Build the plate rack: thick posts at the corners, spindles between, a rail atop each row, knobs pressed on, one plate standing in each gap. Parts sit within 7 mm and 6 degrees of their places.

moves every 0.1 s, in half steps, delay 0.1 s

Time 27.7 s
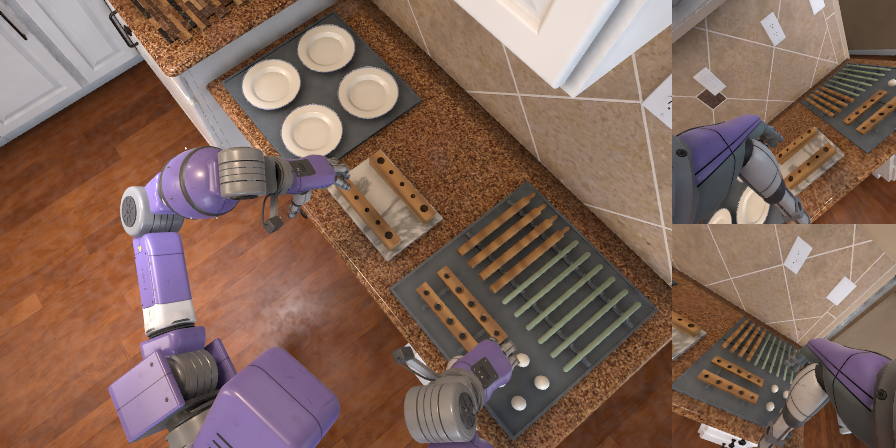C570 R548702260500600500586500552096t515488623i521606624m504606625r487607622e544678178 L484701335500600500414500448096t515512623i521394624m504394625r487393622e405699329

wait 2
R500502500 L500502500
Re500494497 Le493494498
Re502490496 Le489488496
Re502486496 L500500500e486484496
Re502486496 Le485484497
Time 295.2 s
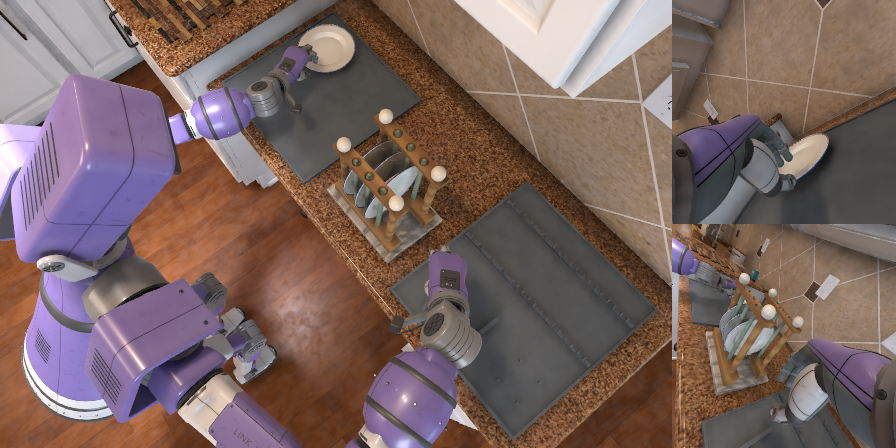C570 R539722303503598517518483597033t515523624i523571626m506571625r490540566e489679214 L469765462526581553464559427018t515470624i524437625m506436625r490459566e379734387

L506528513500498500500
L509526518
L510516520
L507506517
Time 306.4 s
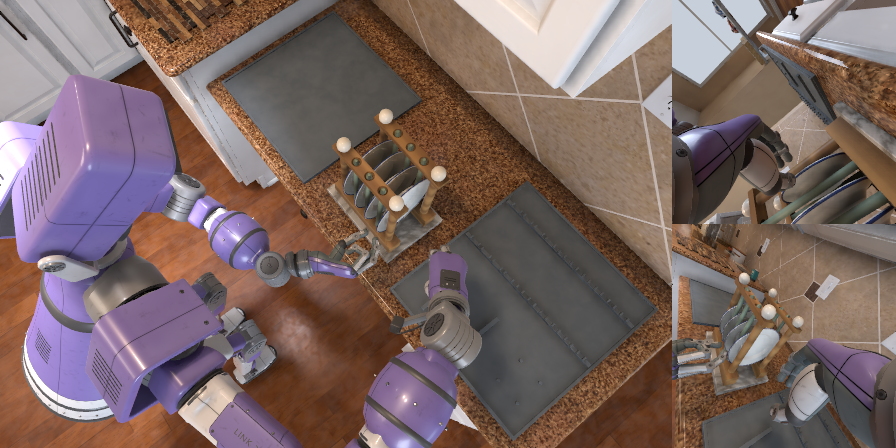C570 R539722303503598517518483597033t515523624i523571626m506571625r490540566e489680214 L507744328569490572428499569018t515470624i523436626m506436626r490460566e398745355

L428480513494506504500
L423478519494508504500
L422478521497508503500
L420476522496508505500e436492554
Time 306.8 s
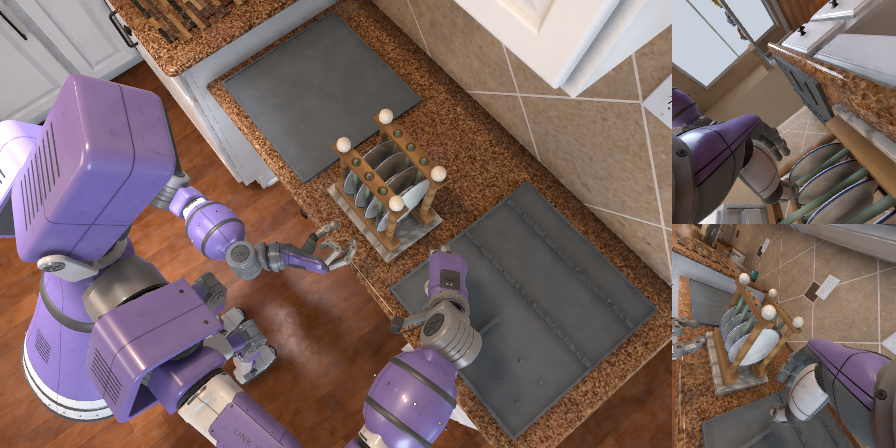C570 R539722303503598517518482597033t515523624i523571626m506571625r490540566e489680214 L491740330573495568432499573040t515481624i523426625m507425626r490460566e387747363

L422476523494508504500e439488553
L434478519495506502500e447488543
L448484515497504501500e458490530
L469490508
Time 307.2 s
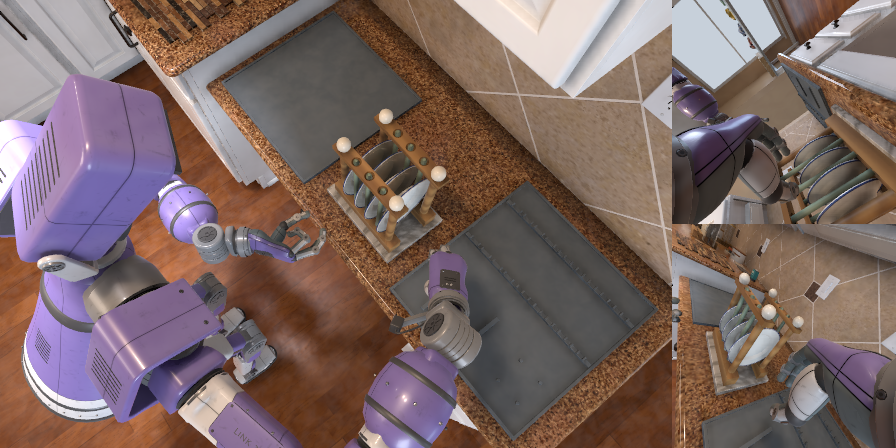C570 R539722303503598517518483597033t515523624i523571626m506571625r490540566e489680214 L476736334577500564436500577040t515481624i523426625m507425626r490460566e374745374

L488496504500500500500
hold
hold
hold
R503480510497508501500t500495500i500505500m500504500
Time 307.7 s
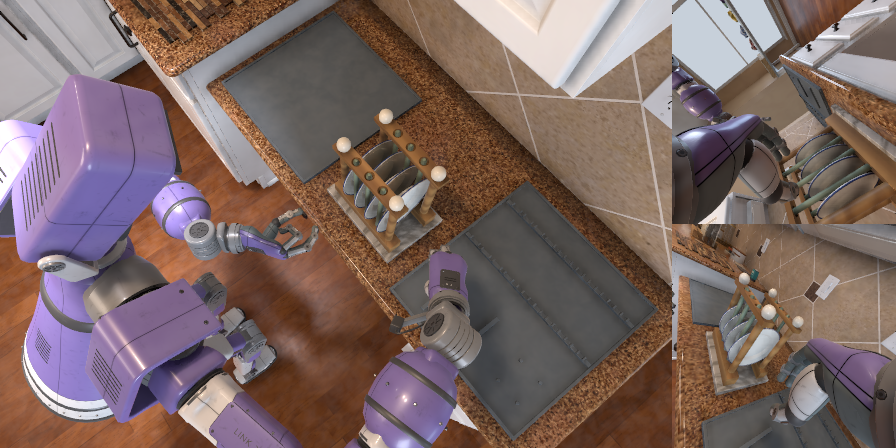C570 R539722303503598517518483597033t515523624i523571626m506571625r490540566e489680214 L473735335577500564436500577040t515481624i523426625m507425626r490460566e370744376

R505456523497516501500
R506428538495524502500
R508414549492530504500t500499500
R509416565492536504500
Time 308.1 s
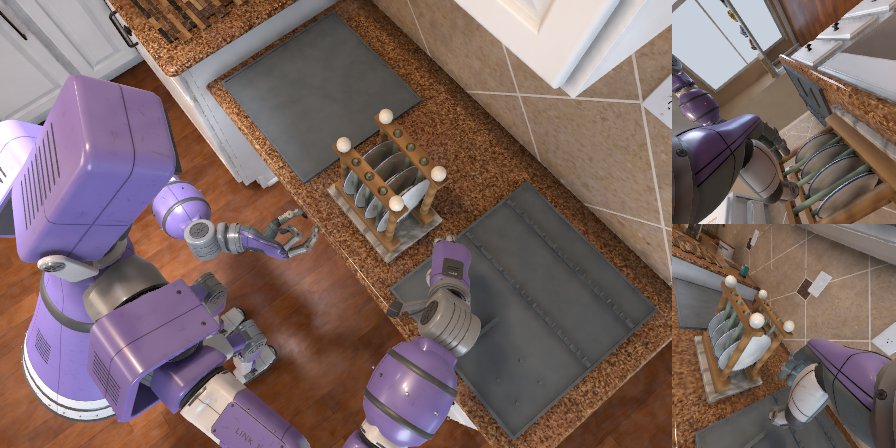C570 R540714307504599515528485595041t515518624i523575626m507575625r490540566e491681217 L473735335577500564436500577040t515481624i523426625m507425626r490460566e370744376

R506436574494536504500
R502458590494536506500
R501476604492536506500
R498490612492536504500e535498623
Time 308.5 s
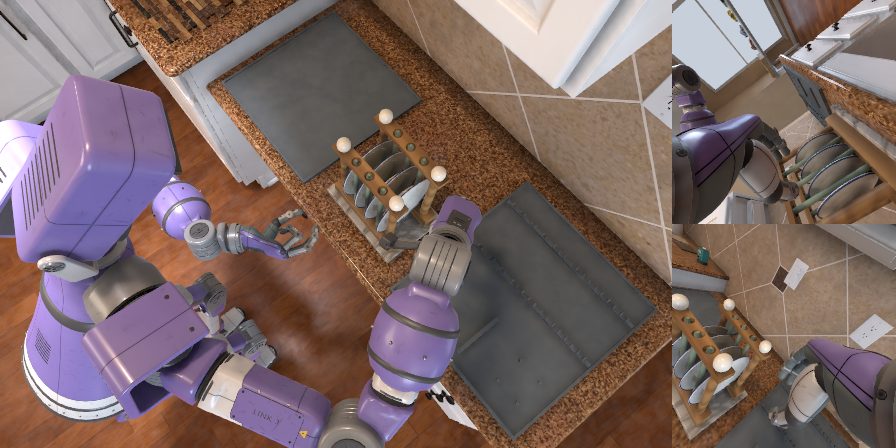C570 R541699322503600509552491585042t515518624i523575626m506575625r490540566e501684235 L473735335577500564436500577040t515481624i523426625m507425626r490460566e370744376

R498496614493536502500e524488623
R493500608493532502500
R489506602495528502500
R481516589495520502500
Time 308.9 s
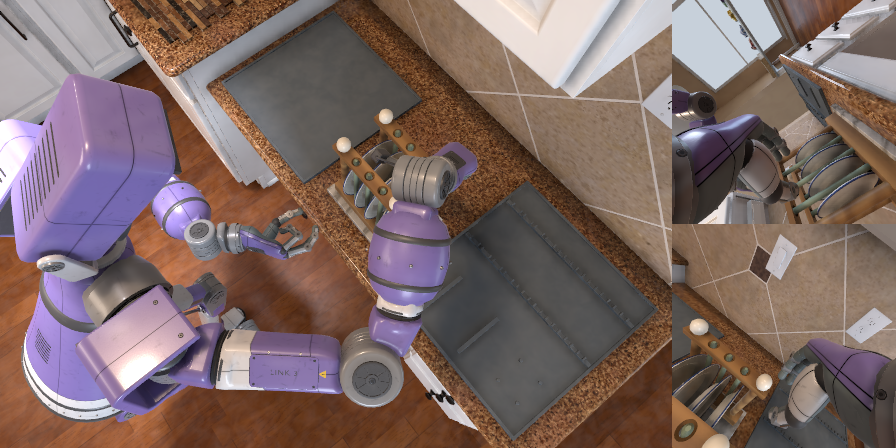C570 R541698346501600502572498569042t515518624i523575626m506575625r490540566e507683262 L473735335577500564436500577040t515481624i523426625m507425626r490460566e370744376

R473522575497512501500
R465526564
R462528554
R468526542500500500500
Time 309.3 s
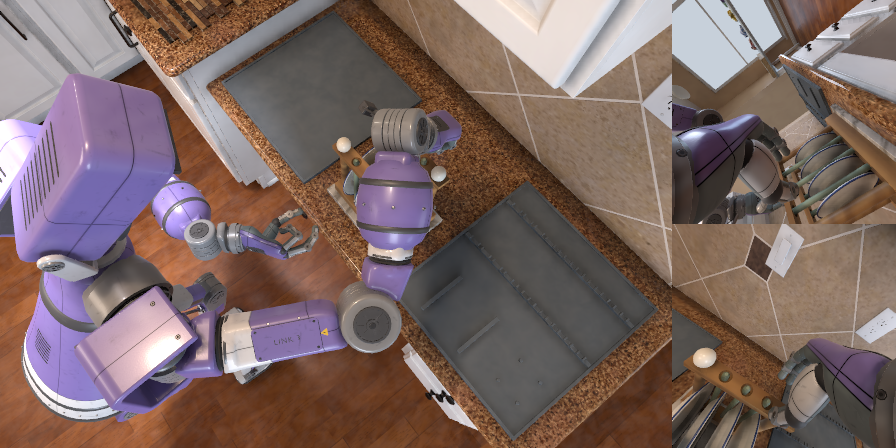C570 R535701362500600500579500561042t515518624i523575626m506575625r490540566e505683279 L473735335577500564436500577040t515481624i523426625m507425626r490460566e370744376

R477520530
R488510515
hold
hold
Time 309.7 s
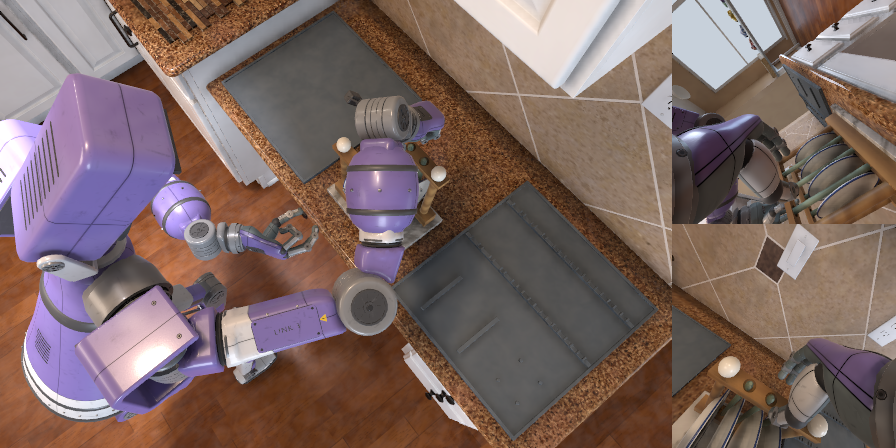C570 R530705369500600500579500561042t515518624i523575626m506575625r490540566e504685284 L473735335577500564436500577040t515481624i523426625m507425626r490460566e370744376

hold
R500508500e502498494
R501518498
R501530498
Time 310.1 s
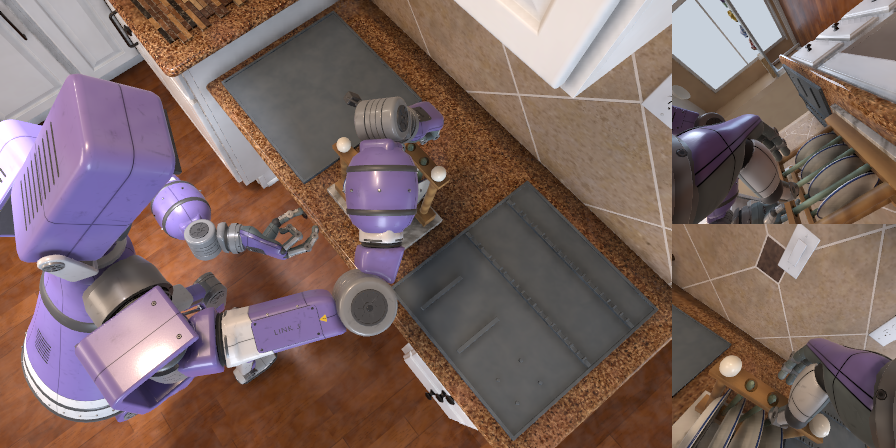C570 R530707369500600500579500561042t515518624i523575626m506575625r490540566e504685284 L473735335577500564436500577040t515481624i523426625m507425626r490460566e370744376

R501536498
R501534498
R501524498
R500514500
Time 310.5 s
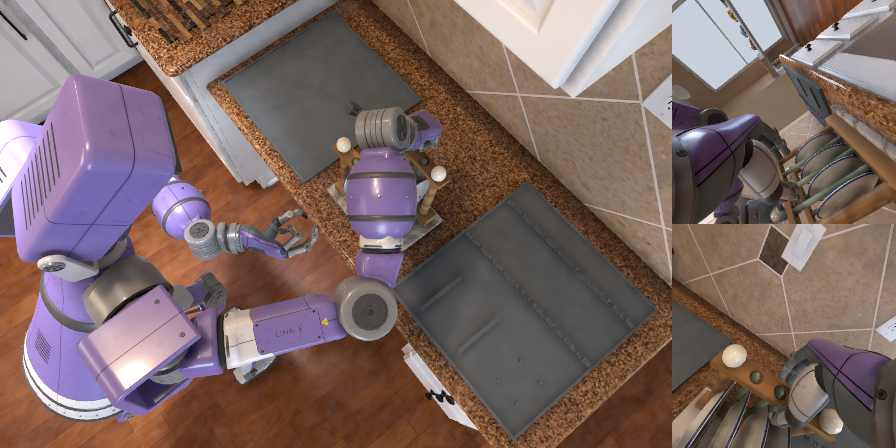C570 R530713369500600500579500561042t515518624i523575626m506575625r490540566e504688282 L473735335577500564436500577040t515481624i523426625m507425626r490460566e370744376

hold
hold
Rt500503500i500496500m500497500
Rt500505500i500494500m500495500
Ri500494500m500495500
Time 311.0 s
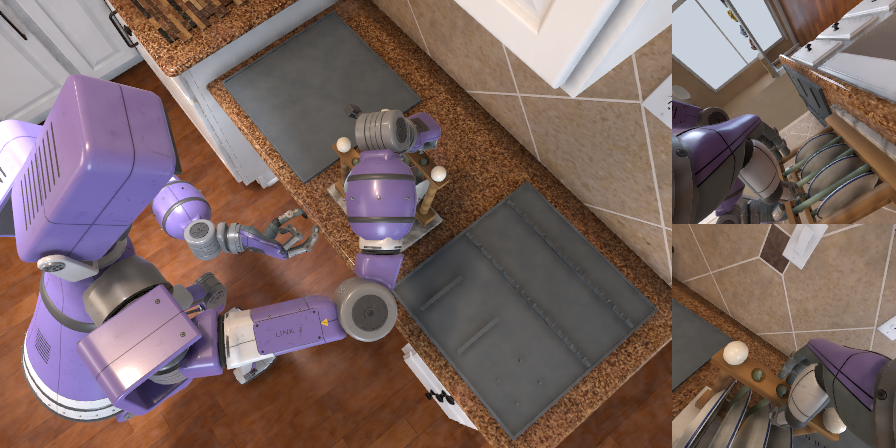C570 R530715369500600500579500561040t515519624i523575626m506574625r490540566e504689282 L473735335577500564436500577040t515481624i523426625m507425626r490460566e370744376

Rt500504500i500494500m500495500
Rt500503500i500494499m500495500
Rt500503500i500494499m500495500
Rt500504500i500499500m500499500
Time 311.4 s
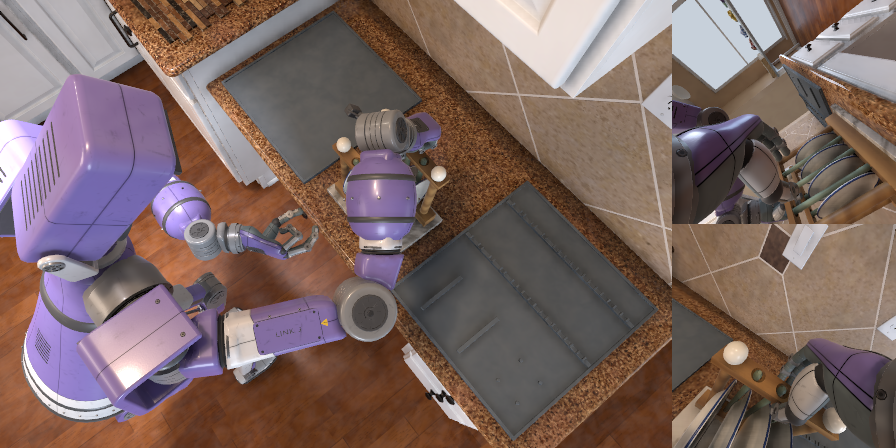C570 R530714369500600500579500561029t515524624i524568626m506568625r490540566e504689282 L473735335577500564436500577040t515481624i523426625m507425626r490460566e370744376

Rt500502500i500498500m500499500
Rt500506499i499496499m500497499r500500499
Rt501510498i499493498m499494498r500500497
hold
Rt501512497i499492498m500493498r500500497
Rr500500497
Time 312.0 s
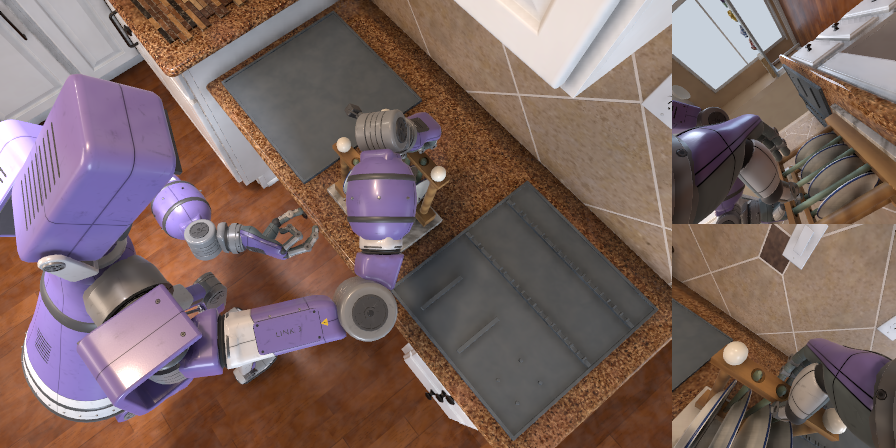C570 R530715369500600500579500561026t515526624i523566625m506566625r490540563e504689282 L473735335577500564436500577040t515481624i523426625m507425626r490460566e370744376

hold
Rr500500497
hold
R501500498r500501497
hold
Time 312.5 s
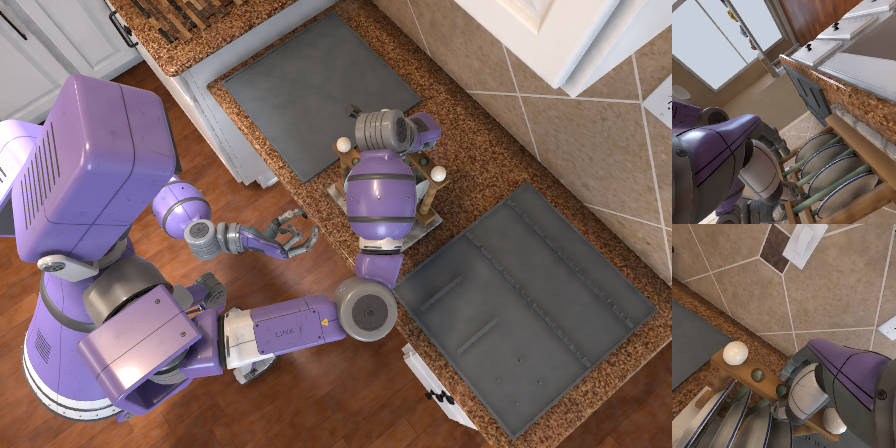C570 R530715369500600500579500561025t515526624i523566625m507566625r490540559e504689282 L473735335577500564436500577040t515481624i523426625m507425626r490460566e370744376

R503500497
Rr500501499
hold
R501500496
Rm499494498r499501499
hold
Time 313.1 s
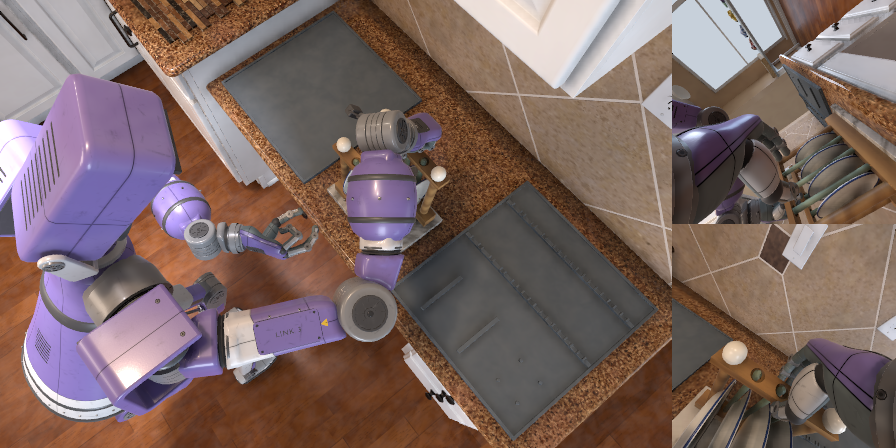C570 R531715368500600500579500561025t516526624i523566625m507566625r490542557e504689281 L473735335577500564436500577040t515481624i523426625m507425626r490460566e370744376

hold
Rt500506499i500496499m500497499
Rt501500500i500499500m501500500r501499501
Rt500499500i500501500m500501500
Rt500498500i500502500m500502500
Rt499498500i500502500m500502500
Rt499497500i500503500m500503500
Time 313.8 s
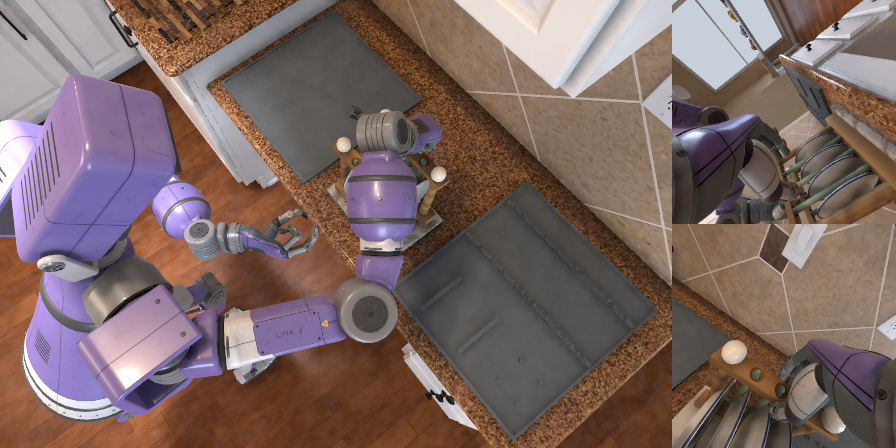C570 R531715368500600500579500561029t516524624i524568626m507568626r490542557e504689281 L473735335577500564436500577040t515481624i523426625m507425626r490460566e370744376

Ri500504500m500504500r500500501
Rr500499505
Rr500499505
Rr500499506
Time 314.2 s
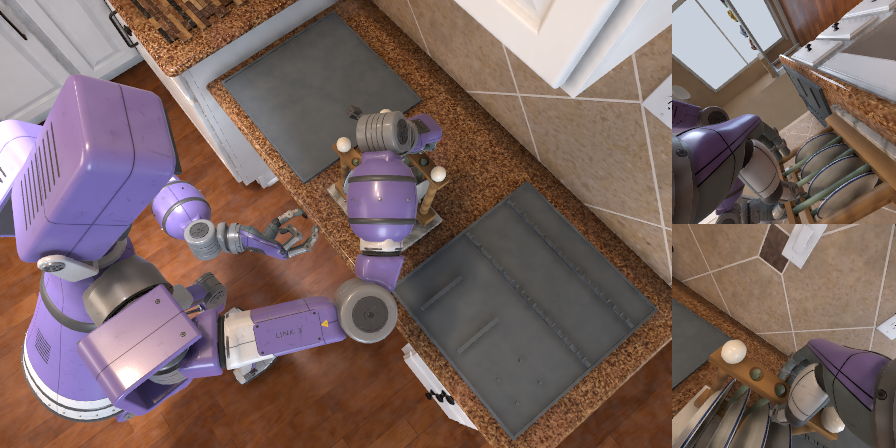C570 R531715368500600500579500561036t516521624i524572626m507572626r490541560e504689281 L473735335577500564436500577040t515481624i523426625m507425626r490460566e370744376

R500492500r500499505
R500478500
R500458500
R500440500
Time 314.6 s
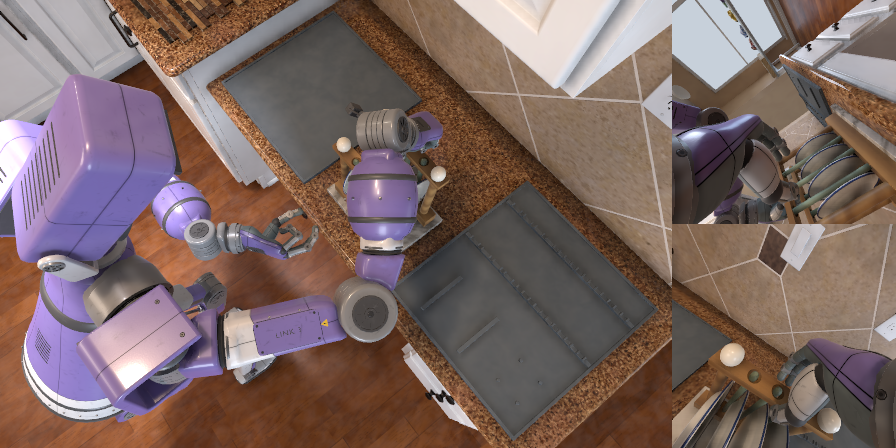C570 R531712368500600500579500561036t515521624i524572626m507572626r490540565e504688281 L473735335577500564436500577040t515481624i523426625m507425626r490460566e370744376

R506436489501498498500
R514446471501492498500
R526466444503484499500e512486443
R540482419505478498500
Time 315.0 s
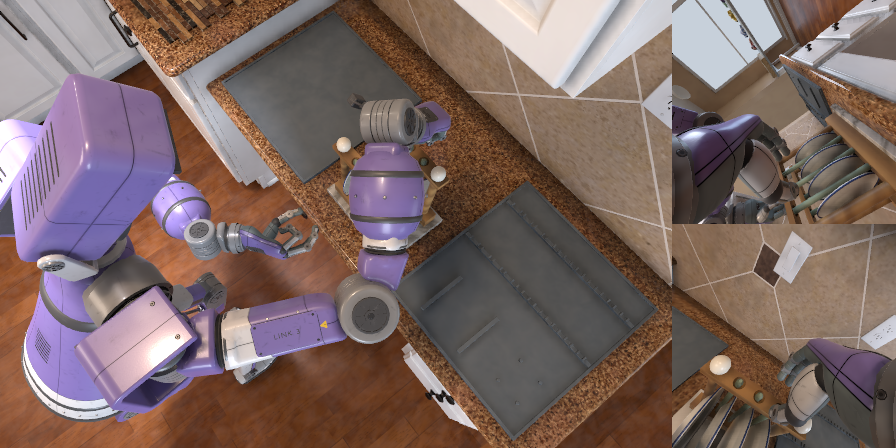C570 R533700364501600500577499564036t515521624i524572626m507573626r490540566e505683281 L473735335577500564436500577040t515481624i523426625m507425626r490460566e370744376

R548492400508474496500
R549496398507472498500
R548496396505470498500
R544500401506470496500
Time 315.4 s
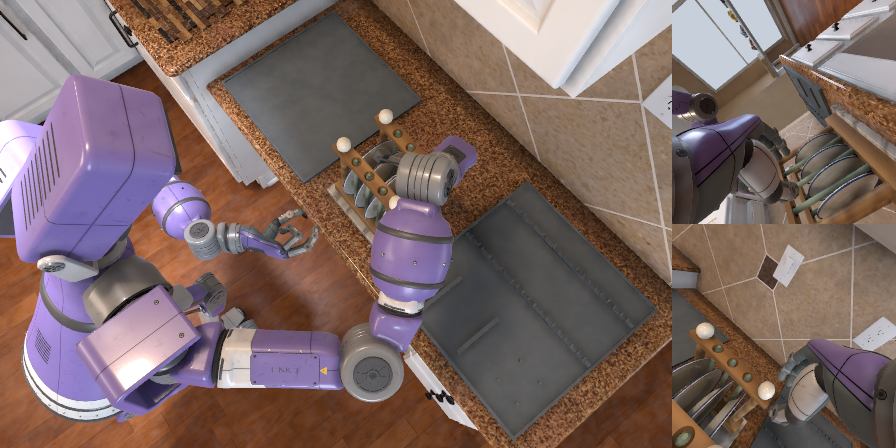C570 R543698344502600506563494578036t515521624i524572626m507573626r490540566e507684260 L473735335577500564436500577040t515481624i523426625m507425626r490460566e370744376

R535510402506472496500
R518526409505472498500
R498544416505472498500
R481560421505472498500e461496401
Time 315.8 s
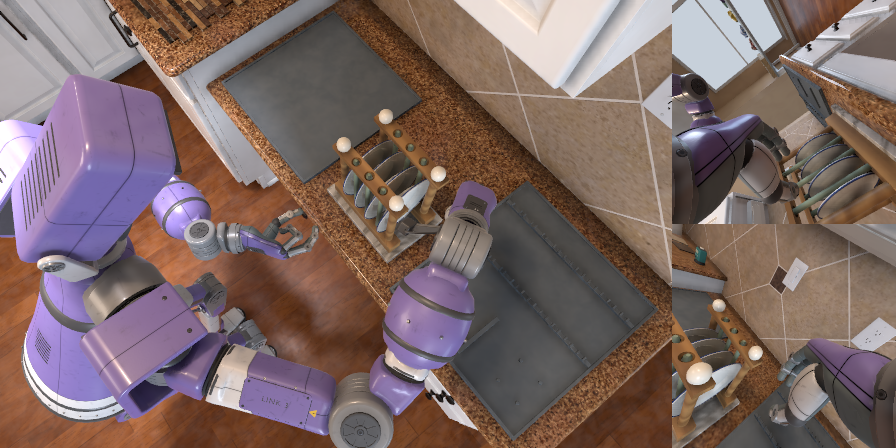C570 R548701324504599511545489589036t515521624i524572626m507573626r490540566e503686241 L473735335577500564436500577040t515481624i523426625m507425626r490460566e370744376

R471572426505472498500
R465578426505470498500 L500500500
R466570435505474498500
R474554448503480497500
